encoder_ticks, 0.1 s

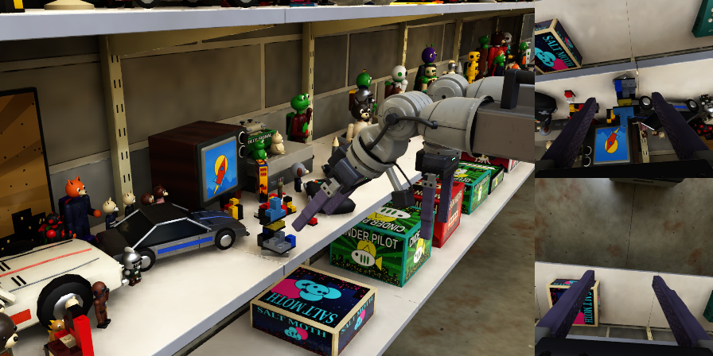R joints -7 94 94 0 -90 7, 633 -100 915, 0 0 -100, 0 100 0, 80. L joints -6 85 90 -2 -52 3, 768 96 966, 62 -4 -79, 7 100 0, 76. Torso joints 664. Camera 360 774 1301, 57 -76 -32, -80 -60 -1
1970,94,94,2048,1024,2126,80,1976,85,90,2029,1457,2081,76,664

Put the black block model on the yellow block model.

done
